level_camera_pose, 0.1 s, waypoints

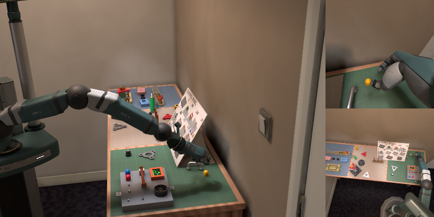R 137 781 1348, 29 85 44, 84 0 -55, 18, tips 15 23 124, 16 69 125, 6 44 74. Base. Camera 867, -1 36 93, 100 4 0
R534695587529585544584500445018t500500500i500500500m500500500 B500500500

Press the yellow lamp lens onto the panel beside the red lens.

R535699587530584545583500444018
